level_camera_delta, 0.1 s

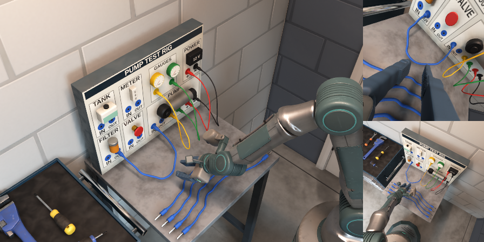R 9 1086 854, -55 67 51, 39 -34 86, 30. Base. Camera 2057, 0 71 70, 100 0 0

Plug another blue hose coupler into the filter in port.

R485506479487478490497 B500500500
